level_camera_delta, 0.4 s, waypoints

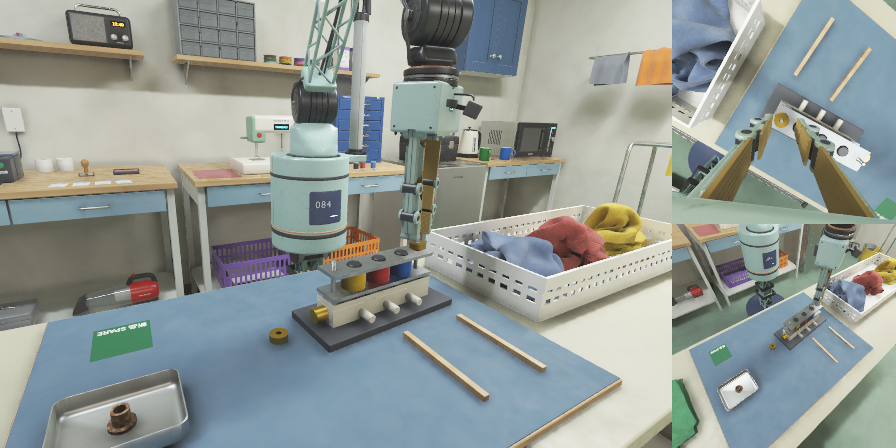R 155 187 649, 0 100 0, -57 0 -82, 43. Base. Camera 354, 1 29 96, 100 -3 0

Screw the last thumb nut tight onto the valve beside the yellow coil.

R439492460500449501504 B500500500
